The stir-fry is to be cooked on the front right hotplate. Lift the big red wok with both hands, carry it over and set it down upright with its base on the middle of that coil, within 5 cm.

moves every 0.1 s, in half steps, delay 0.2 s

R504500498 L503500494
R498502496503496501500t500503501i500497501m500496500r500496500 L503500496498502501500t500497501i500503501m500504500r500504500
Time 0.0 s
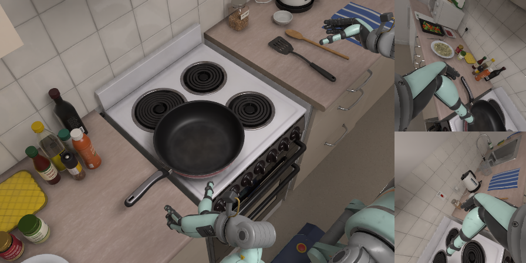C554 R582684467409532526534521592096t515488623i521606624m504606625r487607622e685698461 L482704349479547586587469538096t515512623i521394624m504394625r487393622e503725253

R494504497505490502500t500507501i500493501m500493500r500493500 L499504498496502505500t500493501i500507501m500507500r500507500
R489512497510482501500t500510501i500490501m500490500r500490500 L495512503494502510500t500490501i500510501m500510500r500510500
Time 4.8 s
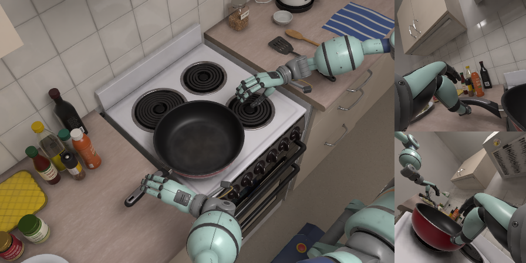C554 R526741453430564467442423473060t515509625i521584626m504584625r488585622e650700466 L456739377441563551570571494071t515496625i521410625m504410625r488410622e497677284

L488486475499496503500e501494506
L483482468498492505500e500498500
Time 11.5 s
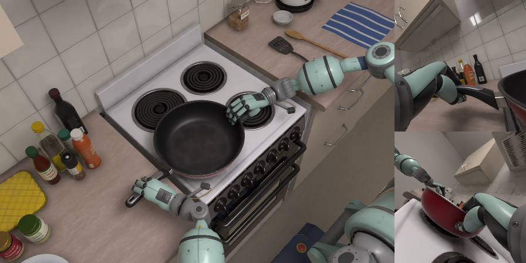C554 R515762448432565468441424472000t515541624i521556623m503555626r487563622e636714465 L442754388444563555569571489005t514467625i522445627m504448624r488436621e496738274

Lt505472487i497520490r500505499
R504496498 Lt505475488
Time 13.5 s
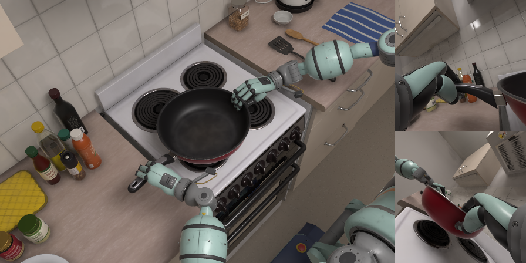C554 R520747453432566467441425472000t516540624i521556623m505554626r488562621e642702466 L448740393444562555569572488000t514459622i521450625m505452622r488440620e494735278

R580480566 L575484566502498499500e491532596
R582486569503500505500 L579488568504498500500e496530605
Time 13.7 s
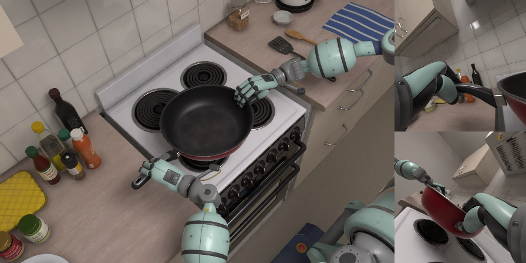C554 R523746456432566467441425472000t516540624i521556623m505554626r488562622e646701466 L451739396444562555568572489000t514459622i521450625m505452622r488440620e493736282

R581494567503500505500 L578496567t509475489m500504498
R580498566 L577500565
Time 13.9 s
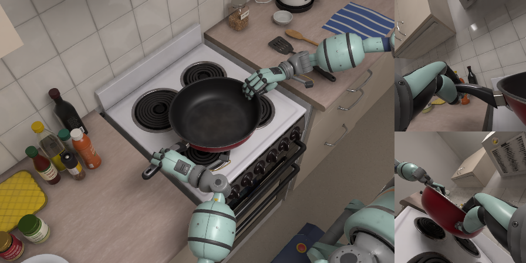C554 R532744463431565468441424471000t516540624i521556623m505553626r488562622e652699466 L459737403444561555568572489000t514459622i521450625m505452622r488440620e492739290

R580506566 L577508565502498499500
R580514566501500506500 L577516565503498501500e525532598
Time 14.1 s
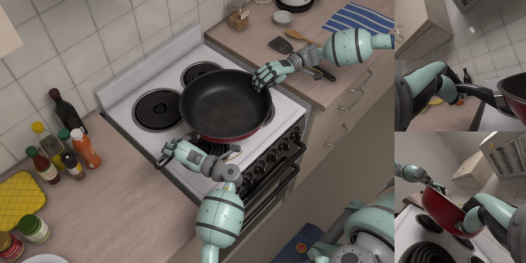C554 R540744471431565469442424470000t516540624i521556623m505554626r488562622e658699466 L468737411443560556568573490000t514459622i521450625m504452622r488440620e492742300

R574530560 L571534559e530530587
R562550550503502505500 L560552551504498498500e532534569
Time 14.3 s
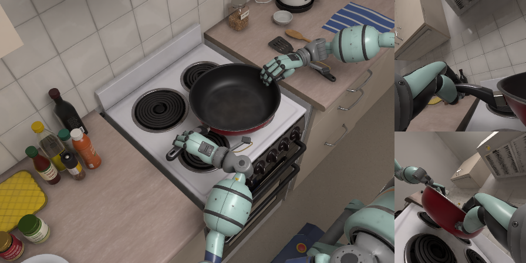C554 R548745478431565469442424470000t516540624i521556623m505554626r488562622e662700466 L476738418443560556567573490000t514459622i521451625m504453622r488440620e494746311

R546554534 L543558536504498498500e531536547
R524540514 L522546515e520528523
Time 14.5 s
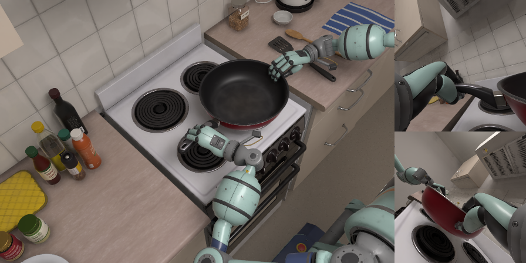C554 R556749485431565469443424469000t516540624i521556623m505553626r488562621e665703466 L484742425443559556567574491000t514459622i521451625m504453622r488441620e497749319

R510524501 L509528500502500499500e512516509
R506518494501500506500i499490496m500486491r500494498 L503522494e508512502
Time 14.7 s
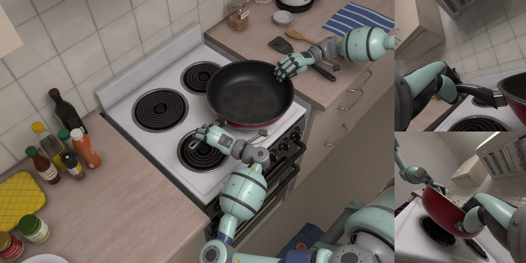C554 R561756490430565470443424469000t516540624i521556623m505553626r488562621e665707467 L489749430442559557567574491000t514459622i521451625m504453621r488441620e501753324

R503510494 L502514495e506506506
R504506495 L502510495
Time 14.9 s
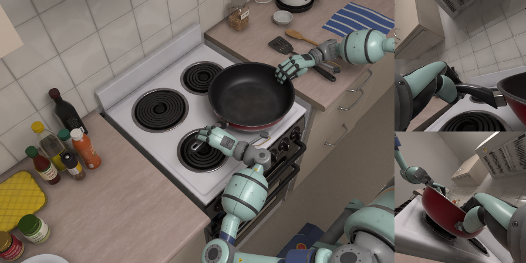C554 R562760491430565470443424469000t516540624i521556623m505553626r488562621e664709467 L490753431442558557567574491000t514459622i521451625m504453621r488441620e502755324

R505504497498502505500 L503504496
L503502496t510476489r500505498
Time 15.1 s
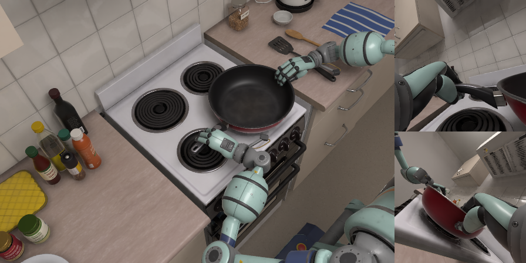C554 R562761491430564470444424468000t516540624i520556623m506553626r488561622e664710467 L490755431443558558566574491000t514459622i521451625m504453621r488441620e502756324

hold
hold
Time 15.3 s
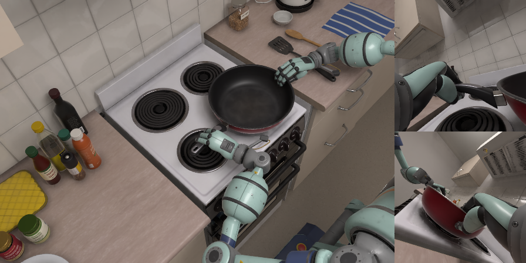C554 R562762491429564470444423468000t516540624i520557623m506553626r488562622e663711467 L490755431442558558566574491000t514459622i521451625m504453621r488441620e502756323

R504500495500500500500t501517493i500494498m499492496r500497499 L503502496t505487496i499510496m500502499r500502499
R505498497t500499500i500499500m500499500r500499500 L504500495t499500500i500501500m500500501r500500501
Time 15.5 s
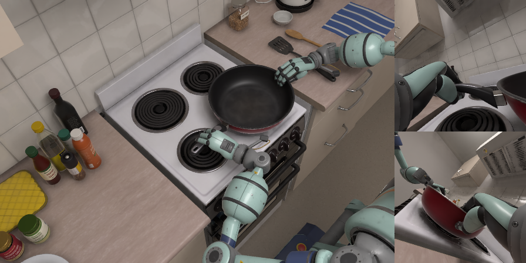C554 R562762491429564470444423469000t515540624i520557623m506554626r488562622e663711467 L490755431443558558566574491000t515459622i521451625m504453621r488441620e502756323

Ri500501500m500501500r500501500 Lt500501500i500499500m500499500r500499500
Lr500499500
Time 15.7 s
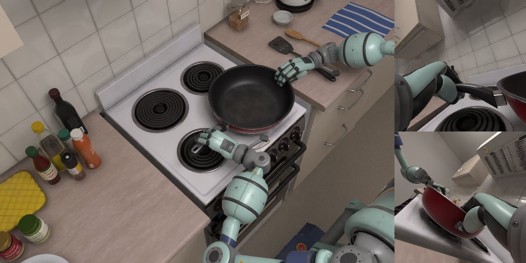C554 R562762491430565470444424468001t515539624i520558624m506554626r488562622e663710467 L490755430443558557567574491000t515460622i522449625m504452622r488441620e502756323

Rt500500499i500501500m500501500r500501500 Lt500500499i499500499m500499499r500499500
Rm500501500r500501500 Lt500501500m500498500r500499500
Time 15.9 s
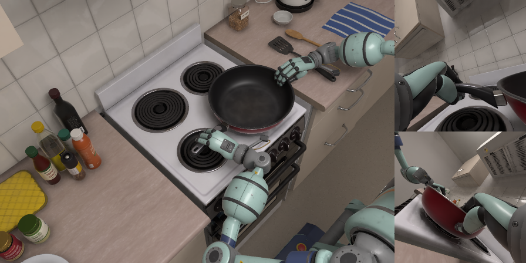C554 R562762491429564470444424468004t515538624i520559624m506555627r488563622e663711467 L490755430443559557567574491000t514461622i522448625m504452622r488440620e502756323

Rt500495500i500504500m501505499r500505499 Lt500505500i500495499m500494500r500495500
Rt500488501i500511501m500510500r500509499 Lt500511501i500485500m500487502r500492500
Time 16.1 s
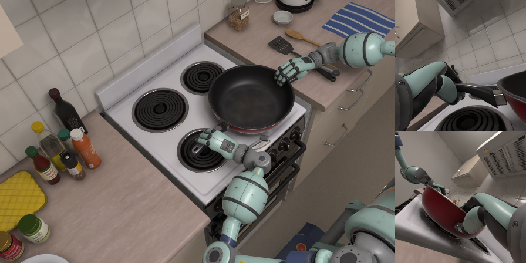C554 R562762491429564470444423468005t515538624i520560624m506556627r488564622e663711467 L490756430443559557567574492000t515461622i521448625m504451622r488439620e502756323

Rt500486501i500518501m500515500r500511499 Lt500515502i500482500m500485503r500484501
Rt500487501i500517501m499512500r500510500 Lt500516502i500484501m500484503r500486501
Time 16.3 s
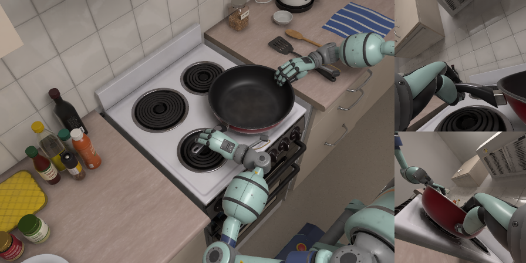C554 R562762491429564470444423469014t515534624i521564624m507560626r488568621e664711467 L490756430443559557567573492006t515465622i521443624m504446622r488435620e502756323

Rt500489500i500513500m499511499r500510500 Lt500515502i500488501m500485502r500487501
R503496496t500489500i500510500m498510499r500510500 L503496496t500514501i500489501m500485501r500490500
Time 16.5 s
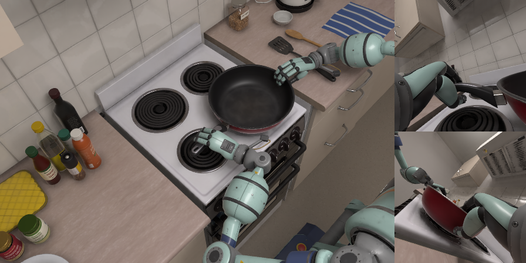C554 R562762491429564470444423469030t515526624i521573625m506568626r487574621e664711467 L490756430443559557567574492022t515473623i521433625m504438624r488427621e502756323

R506490499t500488500i500510500m498511499r500511500 L507492492t500513500i500489500m500486500r500490500
R512480500t500488500i500511500m499512500r500511500 L515484485t500512500i500489500m500488500r500489500
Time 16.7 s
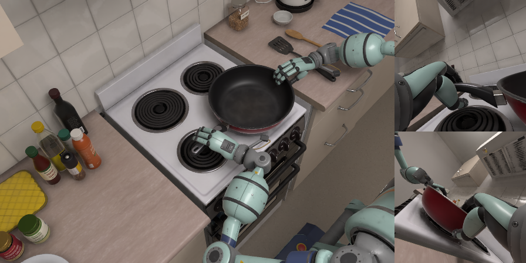C554 R562762491429564470444423469043t515520624i521581625m506574626r487580621e664711467 L490756430443559557567574492040t515482624i521426625m504428625r488419622e502756324

R520464503t500491500i500507500 L525468470t501509500i500491500m500491500
R529450507i500503500m500505500r500503500 L530454456t501504500r500496500
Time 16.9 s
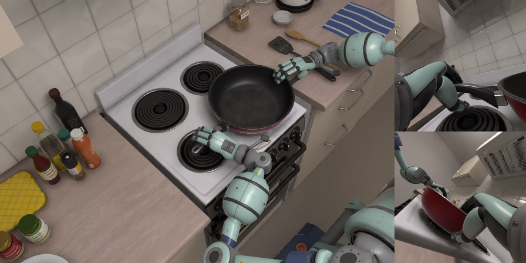C554 R563761491429564470444423469057t515513624i521588625m504581625r487587621e664711467 L491755429443559557567574492055t514490625i521419626m504419625r488413621e502756323

R538436511i500499500r500499500e499474498 L523446439r499500500e485482476
R543430513i500498500r500498500 L507444425t500498500r500502500e477474458
